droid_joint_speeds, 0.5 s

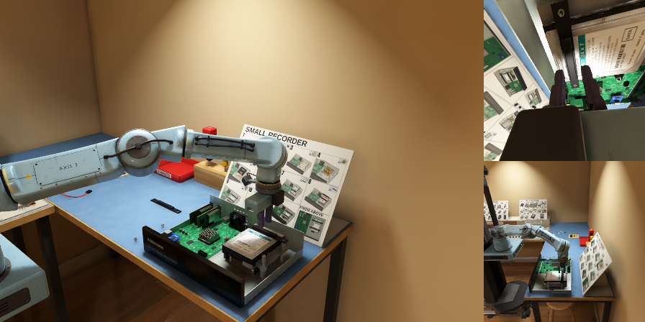R joints 25 75 -40 30 10 97 17, 666 -398 111, 1 0 -100, -100 0 -1, 24. Torso joints 537. Base. Camera -117 -935 656, 72 58 -37, 63 -78 2

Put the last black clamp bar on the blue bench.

[-0.01, 0.03, 0.02, 0.07, 0.03, -0.10, 0.02, 0.67, 0.000, 0.000, 0.000, 0.000]
